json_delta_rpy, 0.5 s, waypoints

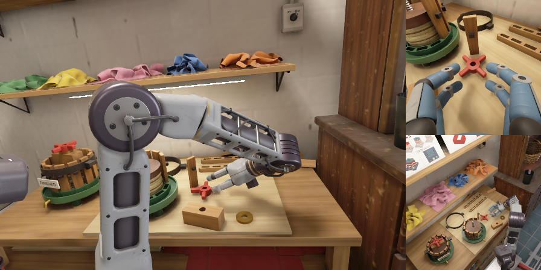R 617 -179 84, 50 68 -54, 76 -64 -9, 44, tips 19 -30 147, 18 30 147, -18 30 147, -18 -29 146. Base. Camera -54 -240 458, 94 14 -31, 11 -99 -11

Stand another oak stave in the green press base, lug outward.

{"arm": {"position": {"x": 16.1, "y": 16.1, "z": 17.0}, "rotation": {"roll": -11.1, "pitch": -2.7, "yaw": 5.6}, "grip": 0.26, "thumb": {"thumb_x": 0.0, "thumb_y": 6.3, "thumb_z": 0.0}, "index": {"index_x": 0.0, "index_y": -4.5, "index_z": 0.0}, "middle": {"middle_x": 0.0, "middle_y": -4.5, "middle_z": 0.0}, "ring": {"ring_x": 0.0, "ring_y": 3.5, "ring_z": 1.0}}}
